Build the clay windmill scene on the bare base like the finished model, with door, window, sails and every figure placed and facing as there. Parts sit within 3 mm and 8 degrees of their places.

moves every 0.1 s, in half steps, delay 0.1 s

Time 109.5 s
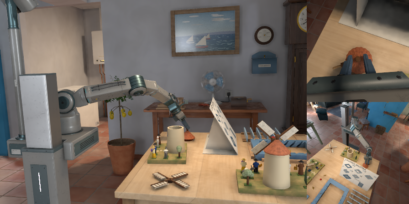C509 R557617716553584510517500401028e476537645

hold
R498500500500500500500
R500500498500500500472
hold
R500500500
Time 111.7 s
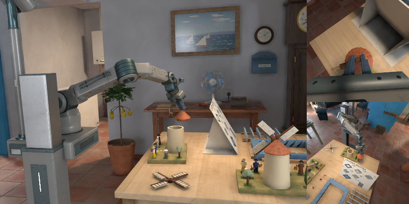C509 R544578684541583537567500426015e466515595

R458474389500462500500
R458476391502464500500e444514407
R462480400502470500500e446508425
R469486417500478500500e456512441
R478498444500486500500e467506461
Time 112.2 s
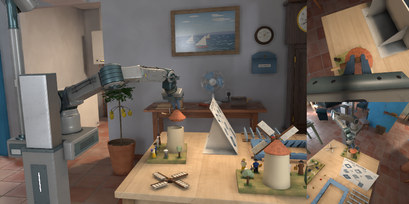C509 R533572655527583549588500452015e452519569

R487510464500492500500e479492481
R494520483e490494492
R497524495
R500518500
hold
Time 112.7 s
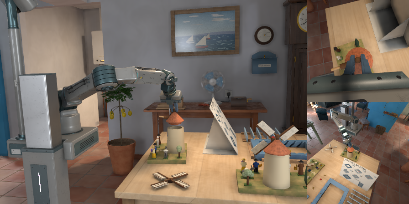C509 R529575647523583550591500459015e447519563

hold
hold
R502508500
R504520499498500500500
R504524499
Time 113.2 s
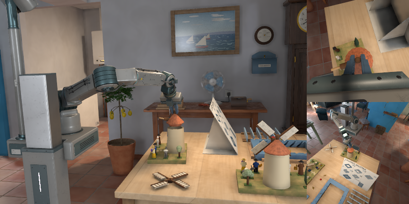C509 R530577646523584550591500458015e447520563

R502520500498500500500
R500516498
R498514500e501492506
R500514500e500484508
R500512500e502488508
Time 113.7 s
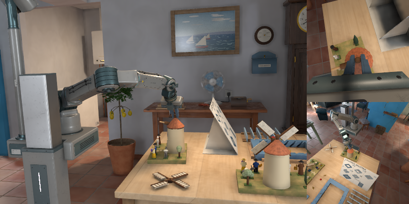C509 R530583646523584549591500458015e449521564

Re501494504
R500502498
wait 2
R498502499
R496502499
hold
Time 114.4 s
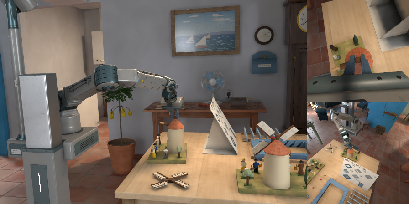C509 R530584646523584549591499459015e449519565

R498502499
hold
hold
R498504500499500502510
R498504500498500500509
R500502500500500500500
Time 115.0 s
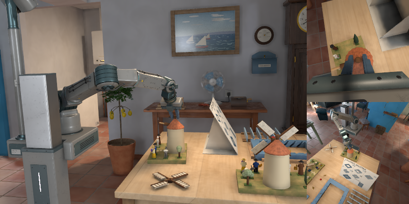C509 R529584646522585549591500458025e448519565

hold
hold
hold
R497484497
R496470493
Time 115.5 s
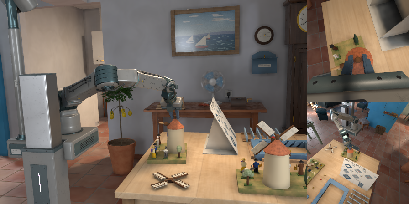C509 R529584646522584549591500458024e448519565

R495462487
R493466479
R492484461498508500500
R491508438495516503511
R489534414489528507500
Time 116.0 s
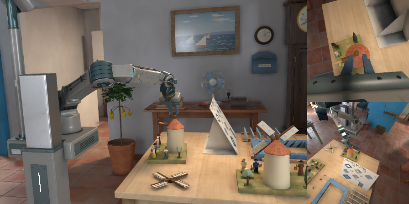C509 R528577639524585547589500455024e444515562

R488552394486540510500
R485560382483550513500
R484564380484556517500
R484566380485558520500
R482566379485560522500e494480510
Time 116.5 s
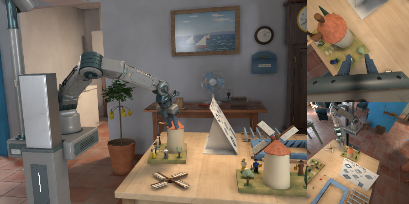C509 R523591610529593524563501422035e434506560

R482564379485562522500e502492508
R480562381487562524500e510504506
R479562384492560525500e514516499
R479564384496558526500e516530492
R479564386498554523500e515542484
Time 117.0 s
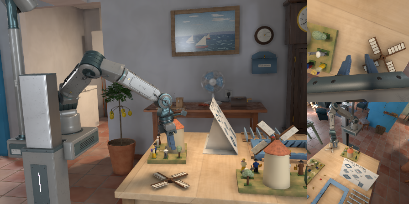C509 R518608578515599502512501401035e435505561

R481560393499548521500e508558473
R484550411500536515500e500562467
R487542433501526510500e499552473
R493532463500514506500
R496526484
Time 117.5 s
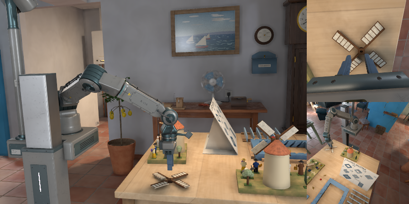C509 R513622555500600501476501403035e436519554

R499516496500500500500
hold
hold
hold
hold
R498510499
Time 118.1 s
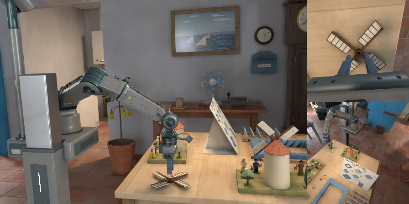C509 R513625554500600501476500403035e437522554

R497520497498502499500
R498534499
R500542500
R500538500
R500526500
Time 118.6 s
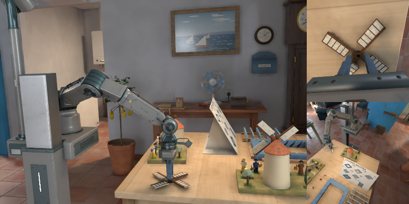C509 R512631553500600499475500403035e438525553

R500512500
hold
hold
R498500500500500500465
hold
